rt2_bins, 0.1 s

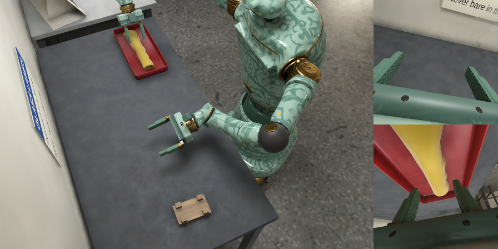R 566 -383 78, -3 58 -81, -100 -3 1, 58. L 677 193 104, 98 -1 -22, -1 -100 0, 110. Base. Camera 834 832 1149, -22 -52 -82, -92 39 0

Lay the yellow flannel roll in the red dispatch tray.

0 128 121 140 128 128 128 120 128 128 128 128 128 128 0 128 128 128
